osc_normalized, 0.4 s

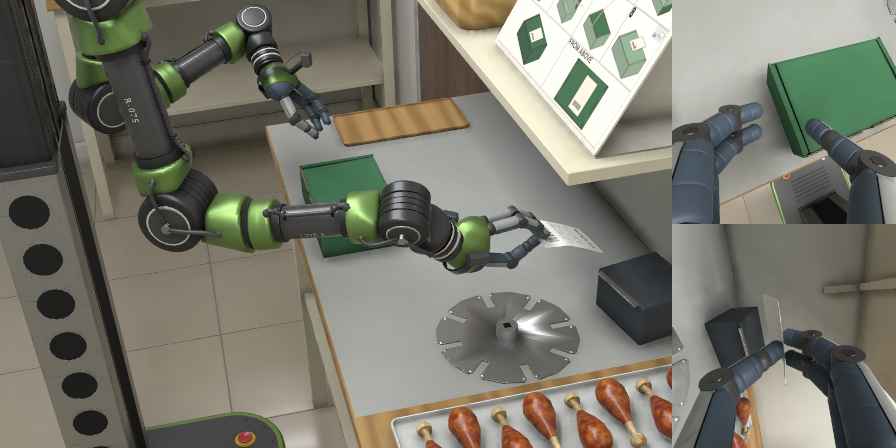R 651 -335 168, 98 15 -12, 12 2 99, 0, tips 0 -7 145, 12 6 146, -12 6 146. L 395 193 141, 53 -34 -78, -41 -91 11, 40, tips 0 29 145, 12 -28 147, -12 -28 147. Base. Camera 187 -1498 996, 11 84 -54, 98 -18 -7

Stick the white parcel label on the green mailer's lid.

[-0.342, 0.461, 0.034, -0.003, 0.047, -0.047, 1.00, 0.000, 0.000, 0.000, 0.000, 0.000, 0.000, 0.000, 0.000, 0.000, 0.000, 0.000, 0.000, 0.000, 0.000, 0.000, 0.36, 0.000, 0.000, 0.000, 0.000, 0.000, 0.000, 0.000, 0.000, 0.000, 0.000, 0.000, 0.000]
